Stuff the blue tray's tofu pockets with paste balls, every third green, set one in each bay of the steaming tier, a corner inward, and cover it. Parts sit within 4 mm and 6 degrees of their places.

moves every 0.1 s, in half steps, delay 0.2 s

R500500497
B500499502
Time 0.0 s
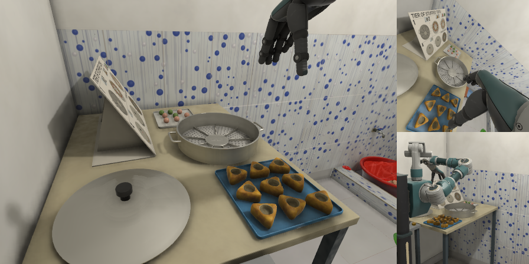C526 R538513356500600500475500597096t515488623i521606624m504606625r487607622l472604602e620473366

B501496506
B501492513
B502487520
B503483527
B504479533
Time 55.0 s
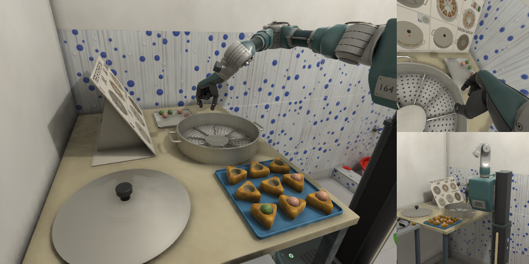C526 R507570459501600500417501555021t515522625i515572626m506544574r490540566l478539559e585508505

R444530586
R454540573
R464548556
R478546534
R489538513
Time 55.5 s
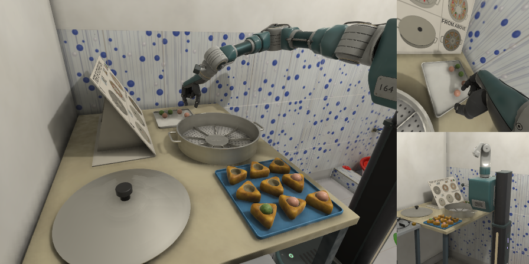C526 R492579481501600500417501555021t515522625i515573626m506544574r490540566l478539559e585509505

R500522500
R503506498
hold
hold
R500512497t500506500i500494500
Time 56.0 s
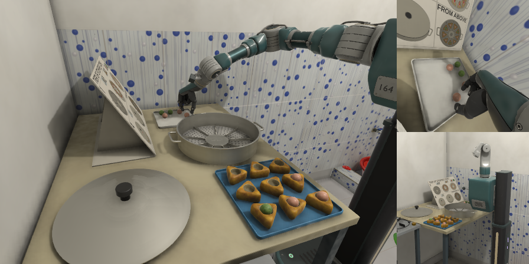C526 R490586484500600500417500555021t515522625i515573626m506544574r490540566l478539559e583509504

R499524498
R500526500i500494500
R503518500t500505500i500494500
R504508499t500505500i500494500
Rt500502500i500496500
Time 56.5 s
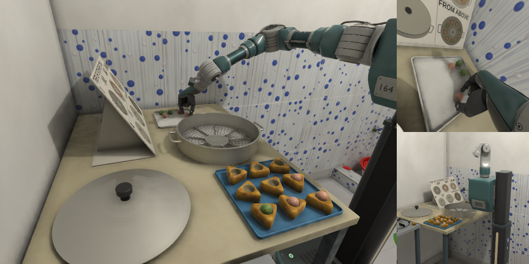C526 R489590484500600500417500555013t515527625i515567626m506544574r490540566l478539559e581509503

Rt500504498i500495498m500500499l500500499
Ri501495498m500500497r500501498l501500498
Rt500507498i501493498r500500497l501500497
Rm500500497
Rm500500497r500500497l500501498
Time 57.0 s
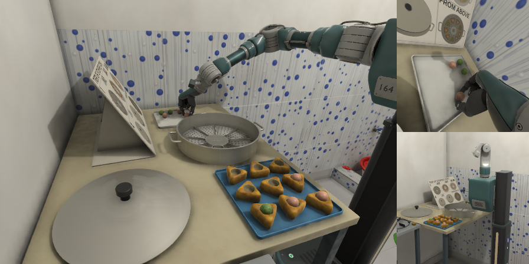C526 R490591484500600500417500555010t515528624i515564625m506544572r490540565l479539558e581509503

hold
hold
R502486499
R503474498
R509460489
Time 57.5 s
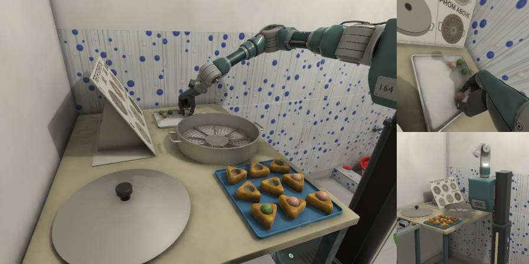C526 R490591484500600500417500555009t515530624i515563625m506544569r490540561l478540556e581509503

R514450475
R523444454
R533448436
R543454419
R547460409
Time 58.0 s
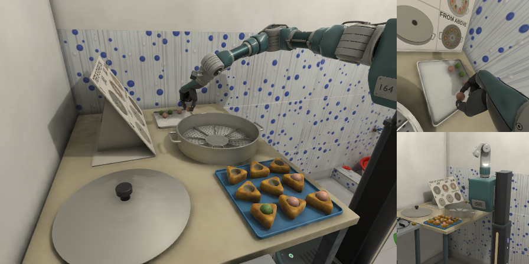C526 R493579477500600500417500555009t515530624i515563625m506544569r490540561l478540556e584509505

R550466399
R552472398
R552478398
R552482398t501505499m500500499r500501499l500500499
R552486395e446478460
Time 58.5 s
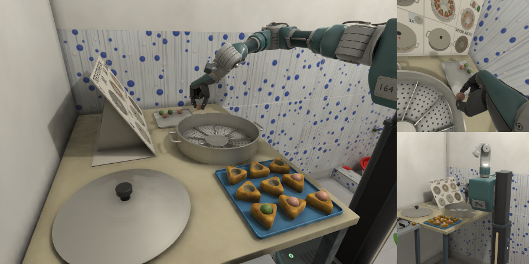C526 R505570453499600500417499556009t515530624i515563625m506544569r490540561l478540556e579507502

R554488397
R554490397
R554494397
R554496397
R554498397
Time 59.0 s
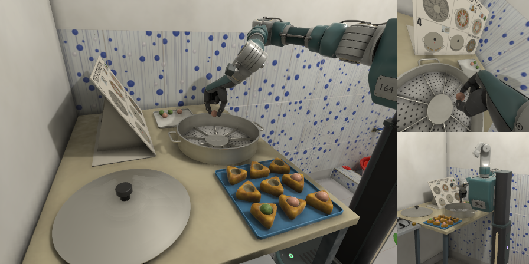C526 R519567426500600500417500556009t515530624i515563625m506544568r490541560l478540555e563502488

R554500397
R552502398e441490395
R552506398e448480387
R552506395e456464371
R552510398e468464365
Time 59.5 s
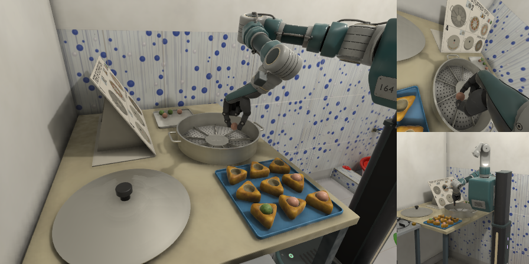C526 R532568399500600500417500556009t515530624i515563625m506544568r490541560l478540555e546499462

R553514400e480470366
R549522405500500500500e488484375
R547526409e496504382
R541532423
R531534440
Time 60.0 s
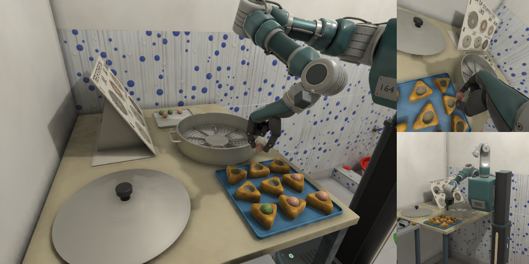C526 R545572373500600500417500556009t515530624i515563625m506544568r490541560l478540555e541493427

R519532464
R510528483
R505518496
R503506498
hold
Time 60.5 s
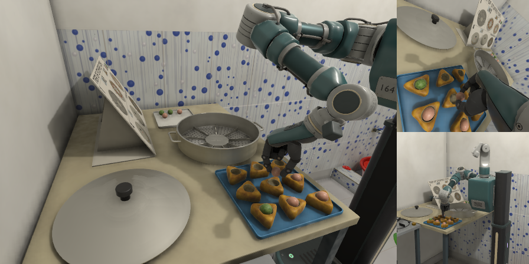C526 R551580362500600500417500556009t515530624i515563625m506544568r490541560l478540555e541499416

hold
R502512496
R504524495
R504524495
R503516498
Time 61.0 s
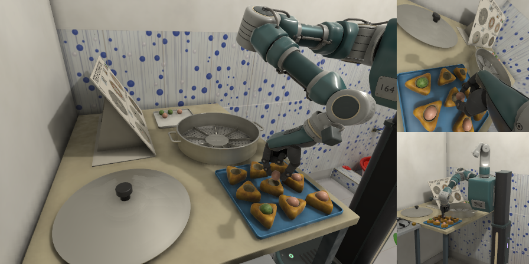C526 R551583361500600500417500556009t515530624i515563625m506544568r490541560l478540555e541501414

R502508499
hold
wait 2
R503500500
R501502502
hold
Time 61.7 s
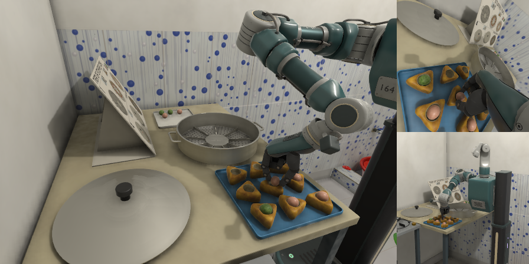C526 R551585361500600500417500555009t515530624i515563625m506544568r490541560l478540555e541502414

hold
hold
Rt500504499i500497499
R503498498t500501500i500499500
R503496498t500499500i500501500
R502492499t500498500i500501500
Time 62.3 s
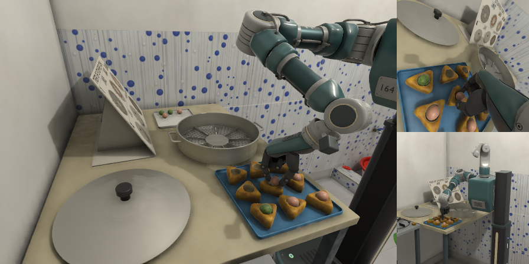C526 R551586361500600500417501556009t515530624i515563625m506544568r490541560l478540555e541502414

R503482500t500498500i500502500
R501470502t500498500i500503500
R492460516t500494500i500507500m500500501r500500501l500500501
R482456533i500507500m500499503r500500502l500500502
R467460556m500499504
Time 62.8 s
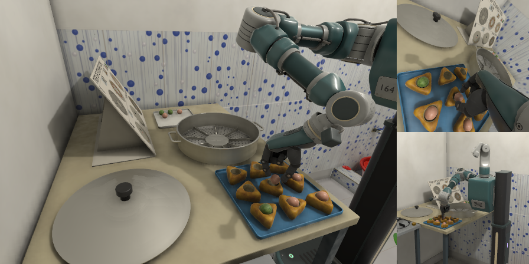C526 R550580362500600500417500555014t515526624i515567625m506544568r490541561l478540555e541499417

R455466575r500500502
R449474586m500500502r500500502l500500502
R447480590m500500502r500500502
R447484593r500500502
R445488594500500500500l501500501
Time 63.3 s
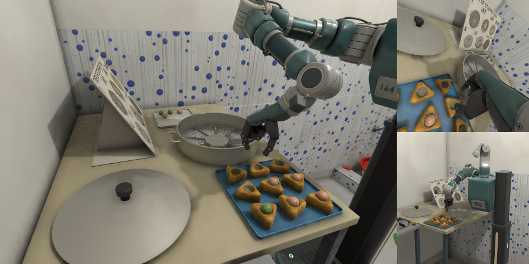C526 R538572382500600499417500555021t515522624i515572625m506543573r490541564l478540558e542492442

R445490594m500501501r500499501e537496612
R444492593r500499501e542498605
R444494593l500499501e546506597
R444496593
R444498593e552532588
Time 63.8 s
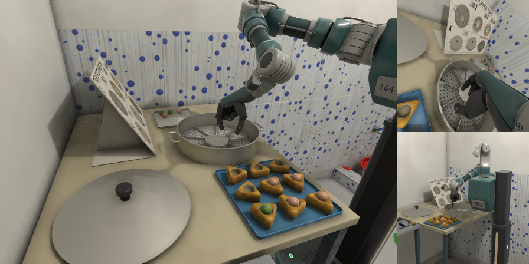C526 R523570407501600499417501555021t515521624i515572625m506544574r490540566l479540559e552491471

R444500593e553536580
R443502596l501500500
R444500593
R444502593e546530550
R444504593e542530541
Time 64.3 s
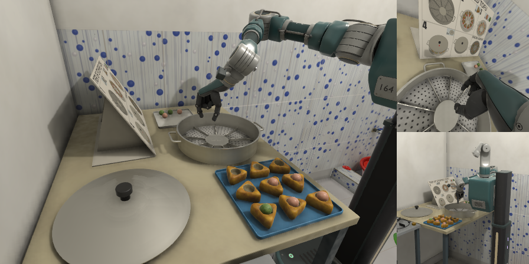C526 R507570432501600500417501555021t515521624i515572625m506544574r490540566l479539560e565499490

R443506596e536520533
R444506593
R444508593
R444512593
R444514593
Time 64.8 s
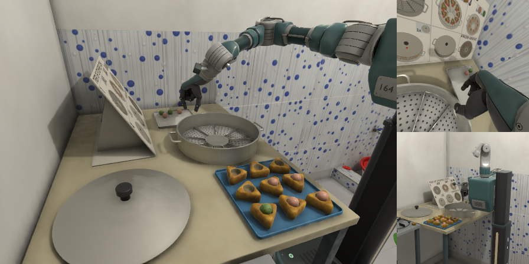C526 R491572457501600500417501555021t515521624i515572625m506544574r490540566l479539560e574504498

R445516592
R445520592
R446524589
R452530580
R460534564e470504475
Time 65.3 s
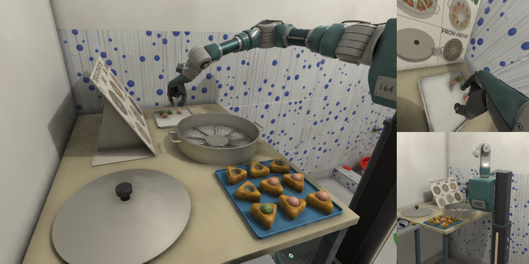C526 R476577482501600500417501555021t515521624i515572625m506544574r490540566l479539560e573506497

R475536540e474502477
R487530519
R496518505
R502506499
hold
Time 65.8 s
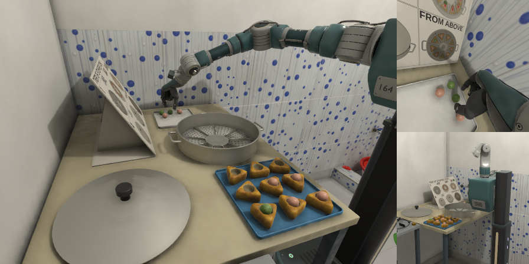C526 R469586493501600500417501555022t515521624i515572625m506544574r490540566l479539560e568507493

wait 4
R503496498
hold
hold
hold
R504510499t500505500i500495500
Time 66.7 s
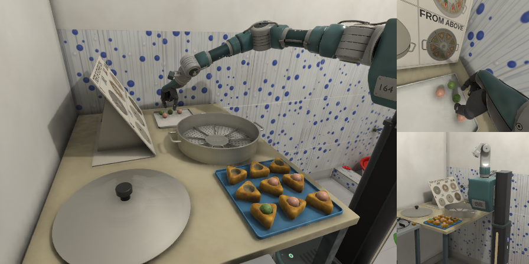C526 R469586493500600500417500555022t515521624i515572625m506544574r490540566l479539560e568507493

R505522496
R505526496i500495500
R503518498t500504500i500495500
R504508499t500504500i500495500
Rt500504500i500495500
Rt500501500
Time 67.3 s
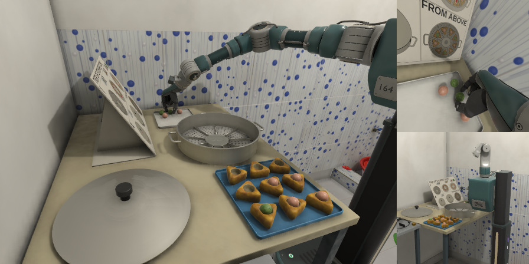C526 R470591492500600500417500555013t515527624i516566626m506544574r490540566l479539560e567508492

Rt500503499i500495498m500500499r500500499l500500499
Rt500504499m500500497r500500497l500500498
Rt500506499i500495499l500500497
Rm500500497r500500497
Rm500500497r500501498l500501498
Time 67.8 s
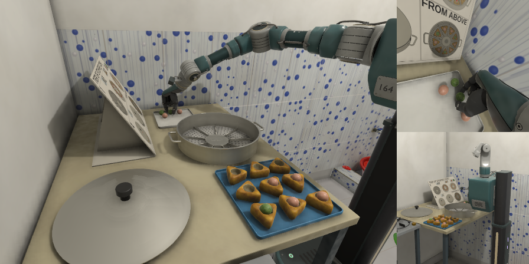C526 R470591492500600500417500555010t515528624i515563625m506544573r490540564l479539558e567508492

Ri501495499m500500497r500501498l500501498
hold
hold
R503486498
R505474496e509504509
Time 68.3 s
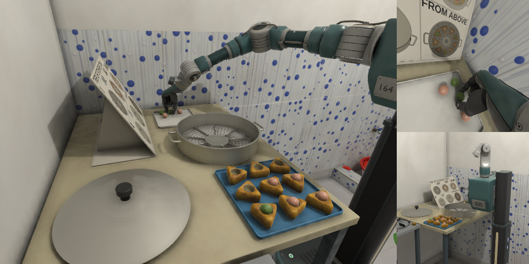C526 R470591492500600500417500555009t515529624i516563626m507544569r490541561l478540555e567508492

R508460487
R514454475
R524448451
R535452432
R542458415
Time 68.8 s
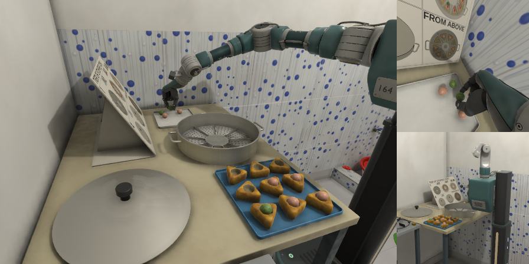C526 R471582489500600500417500556009t515529624i516562626m507544569r490541561l478540555e571507496

R545466405
R547474399
R549478397
R551482396
R551486396e475488479
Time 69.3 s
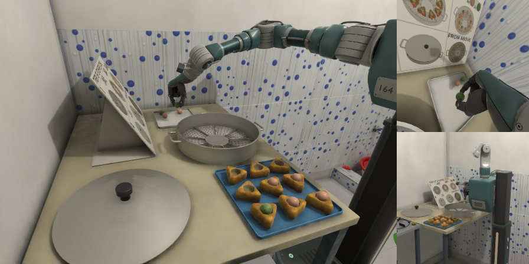C526 R482573466499600500417499556009t515530624i516562626m507544569r490541561l478540555e572505497

R550490395e471482474
R550492395
R551494396
R551494396
R551498396
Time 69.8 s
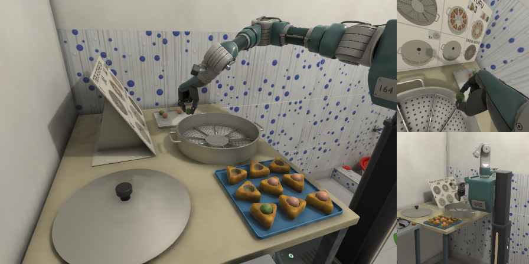C526 R495570439499600500417499556009t515530624i516562626m507544569r490541561l478540555e564502489

R550498395
R550500395
R551502396
R551502396t501505499e454492420
R551504396e456494409
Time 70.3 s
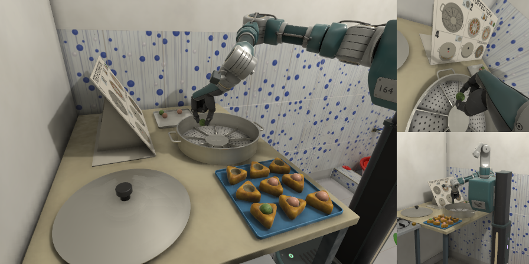C526 R508570411500600500417500556009t515530624i516562626m507544569r490541561l478540555e551500472

R550506395e461496405
R551510396e467504403
R549510397e473510401
R547512399
R547514401
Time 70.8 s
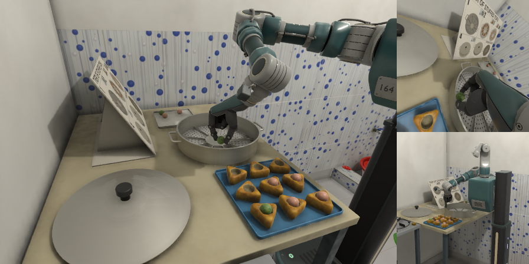C526 R521572384500600500417500556008t515530624i516562626m507544569r490541561l478540555e541500447

R546518407
R540520419e501498406
R532522435e504494423
R521520457e504504450
R514522478
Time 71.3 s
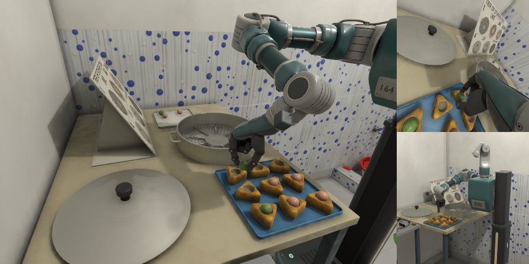C526 R532577360500600500417500556008t515530624i516562626m507544569r490541561l478540555e540502422

R507516490
hold
hold
R502498499501500502500
hold
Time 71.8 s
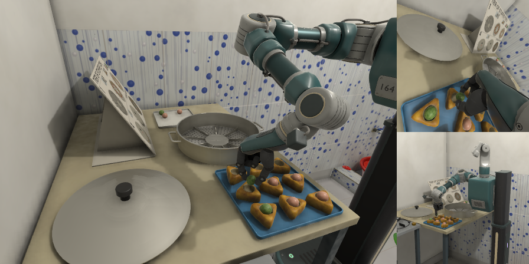C526 R534581356500600499417501556008t515530624i516562626m507544569r490541561l478540555e540504418

hold
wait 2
R503512500
R502524499
R503526498
R504518499
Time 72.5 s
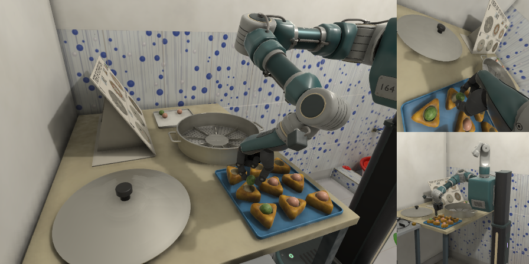C526 R534582356500600500417500556008t515530624i516562626m507544569r490541561l478540555e540505417

R503508500
hold
R502502499499500498500
hold
hold
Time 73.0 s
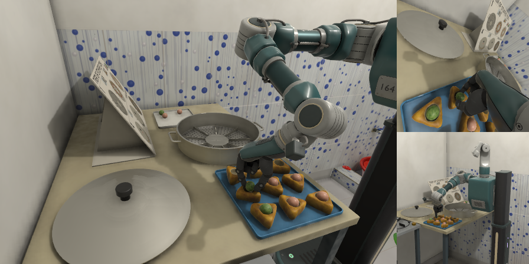C526 R534585356500600500417500556008t515530624i516562626m507544569r490541561l478540555e540507417

hold
Rt501502499i500498499
R502498499t500499500i500499500
R502494499i500501500
R502490499t500499500i500502500
R503482500t500498500i500503500
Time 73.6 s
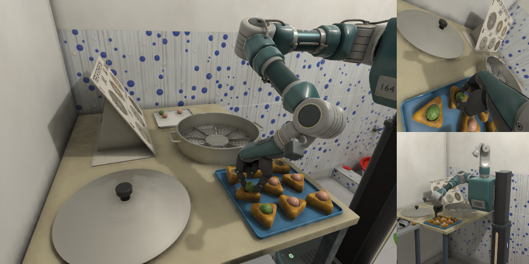C526 R534585356501600499417501556010t515528624i516562626m507544569r490541561l478540555e540506417

R502472503t500497500i500503500
R495460516t500493500i500508500m500500502r500500502l500500502
R485456533501498502500l500499503
R470458557500496500500t500496500i499506500r500499503l501499503
R459466577m500500504r500500502l501499503
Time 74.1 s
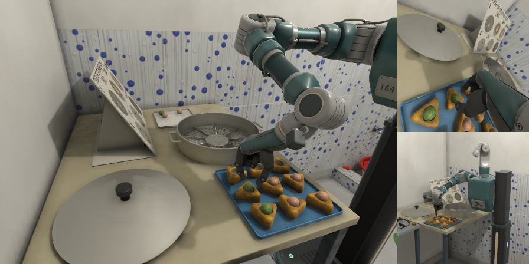C526 R533579358500600499417501555018t515524625i516569626m507544569r490541562l478540556e540501422

R451472590500496500500r500500502
R451478595m500500502r500500502
R451484595501496502500m500500501
R451488595500496500500
R449492596500494500500
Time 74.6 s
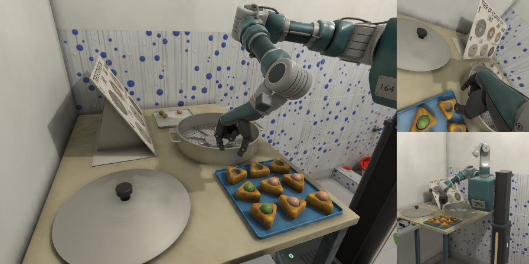C526 R520571380500600499415501553022t515521625i515573626m507544573r490540565l479539559e542496448

R449492596
R449494596501496502500
R449496596501494502500e542500578
R450500598
R449500596500496500500
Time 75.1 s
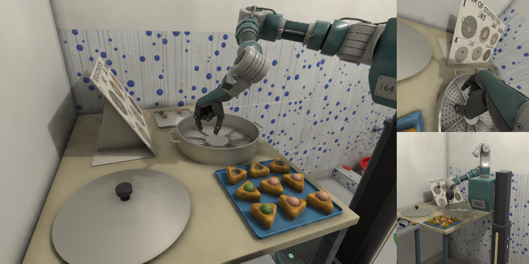C526 R506569406500600499413501548022t515521625i515573626m507544574r490540566l479539560e552496472

R449502596500494500500
R447502598501494502500
R449504596501496502500
R449506596501496502500
R449508596500496503500
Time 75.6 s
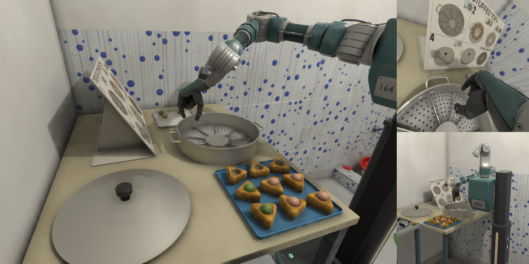C526 R492570432501600500410501544022t515521625i515573626m507544574r490540566l479539560e563500488

R449510596500496503500e525506524
R449514596500496500500
R449516596500496500500
R451522595501496502500
R453526591500496503500
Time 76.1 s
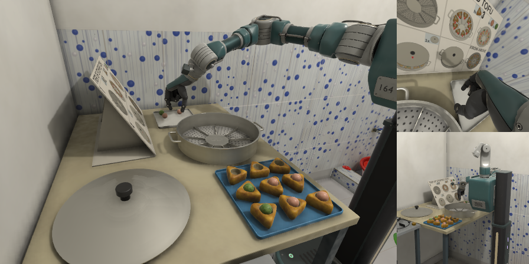C526 R478573457501600500409501540022t515521625i515573626m507544574r490540566l479539560e568503493

R457532581501496502500
R465536568
R477536544501498502500
R489532523
R498518507
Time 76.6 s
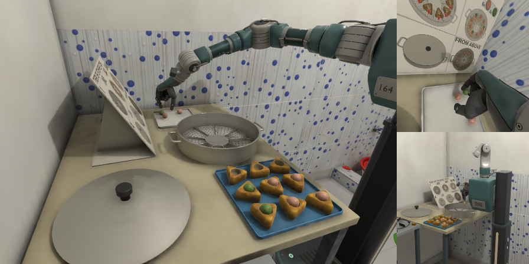C526 R466582479501600500407501537022t515521625i515573626m507544574r490540566l479539560e565506491

hold
hold
R505514496t500503500i500496500
R505526496t500506500i500494500
R503528498i500494500
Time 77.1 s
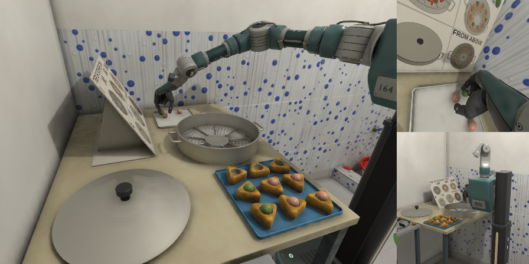C526 R465585481500600500407500537022t515521625i515573626m507544574r490540566l479539560e564508490

R503518498t500505500i500494500
R503510498t500505500i500494500
Rt500505500i501494500
Rt500500499i500497500
Rt500504498i501494498m500500499r500500499l500500499
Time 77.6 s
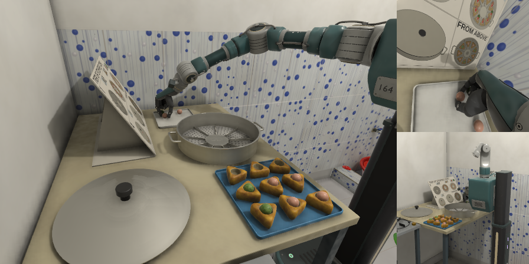C526 R465591481500600500407500537011t515528625i515565626m507544574r490540566l479539560e563509489

Rm500500497r500500497l500500498
Rt501507499i501494498l500500497
Ri501496499m500500497r500500497
Rt500506499m500500497r500501498l500501498
Rt500505499
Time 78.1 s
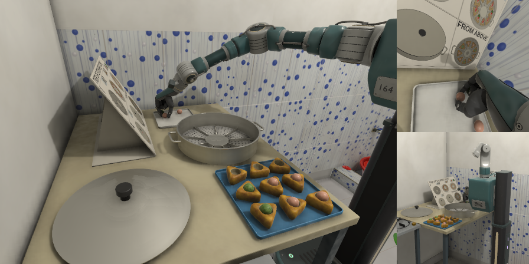C526 R465591481500600500407500537010t515528624i515562625m507544571r490540563l479539557e563509489

hold
R504494499
R504486499
R505474496e504490502
R512460489e511484509
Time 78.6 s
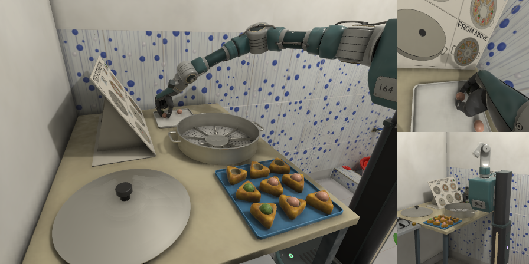C526 R465591481500600500407500537009t515529624i516563625m507544569r490541562l479540556e564509489

R522450479500502500500e516482515
R539446465500504500500
R551446448500506500500
R566454435500506500500
R575460426499506498500
